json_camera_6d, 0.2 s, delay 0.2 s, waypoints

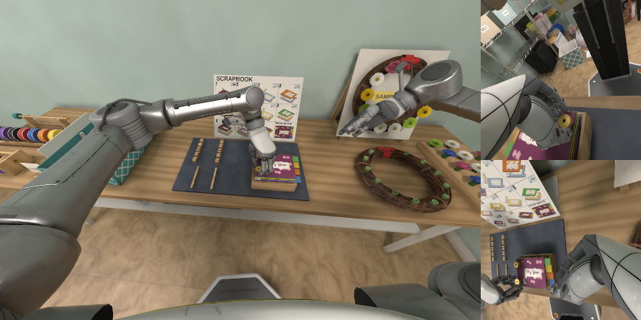R 347 -98 534, -83 55 -2, 5 12 99, 5, tips 16 35 135, 17 66 135, 7 47 80, -11 44 71. L 68 26 596, -1 66 75, -54 -63 56, 27, tips 15 -29 134, 26 -73 135, 7 -72 135, -11 -44 71. Base. Head -3 48. Camera 570, 0 -67 -75
{"right": {"position": [0.347, -0.098, 0.534], "rotation": [-0.549, -0.826, 0.126, 0.051, 0.117, 0.992], "gripper": 0.005, "thumb": [0.016, 0.035, 0.135], "index": [0.017, 0.066, 0.135], "middle": [0.007, 0.047, 0.080], "ring": [-0.011, 0.044, 0.071]}, "left": {"position": [0.068, 0.026, 0.596], "rotation": [-0.843, 0.399, -0.361, -0.538, -0.632, 0.558], "gripper": 0.027, "thumb": [0.015, -0.029, 0.134], "index": [0.026, -0.073, 0.135], "middle": [0.007, -0.072, 0.135], "ring": [-0.011, -0.044, 0.071]}, "base": [0.000, 0.000, 0.000], "head": [-0.052, 0.837]}

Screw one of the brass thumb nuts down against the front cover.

{"right": {"position": [0.346, -0.098, 0.534], "rotation": [-0.552, -0.823, 0.131, 0.055, 0.121, 0.991], "gripper": 0.006, "thumb": [0.016, 0.035, 0.135], "index": [0.017, 0.067, 0.135], "middle": [0.007, 0.047, 0.079], "ring": [-0.011, 0.044, 0.071]}, "left": {"position": [0.066, 0.021, 0.590], "rotation": [-0.156, 0.737, -0.657, -0.988, -0.119, 0.100], "gripper": 0.028, "thumb": [0.015, -0.029, 0.135], "index": [0.026, -0.073, 0.136], "middle": [0.007, -0.072, 0.135], "ring": [-0.011, -0.043, 0.070]}, "base": [0.000, 0.000, 0.000], "head": [-0.048, 0.835]}
